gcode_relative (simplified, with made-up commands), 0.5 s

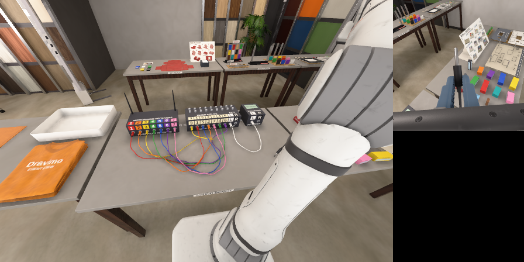R 477 -504 1393, 50 -73 -46, -82 -57 0, 12. Base. Camera 6 139 1491, 73 -10 -68, -13 -99 0

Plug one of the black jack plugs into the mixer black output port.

G91 G1 X39.8 Y40.7 Z-14.3 A2.6 B1.8 C12.1 S0.0
